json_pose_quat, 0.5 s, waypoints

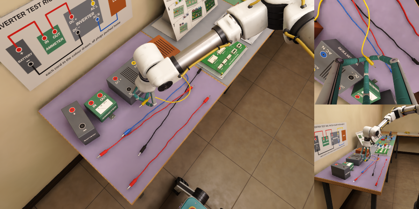R 562 -208 64, 10 -2 -99, -28 96 -4, 8, tips 0 -9 198, 14 9 199, -6 2 198. Base. Camera 267 91 819, 28 -37 -88, -76 -65 3
{"arm": {"position": [0.562, -0.208, 0.064], "rotation": [0.049, -0.143, 0.988, -0.015], "gripper": 0.008, "thumb": [0.000, -0.009, 0.198], "index": [0.014, 0.009, 0.199], "middle": [-0.006, 0.002, 0.198]}, "base": [0.000, 0.000, 0.000]}

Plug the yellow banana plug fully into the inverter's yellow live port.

{"arm": {"position": [0.598, -0.234, 0.123], "rotation": [0.230, -0.366, 0.893, -0.122], "gripper": 0.000, "thumb": [0.000, -0.002, 0.196], "index": [0.001, -0.003, 0.193], "middle": [0.004, 0.003, 0.195]}}
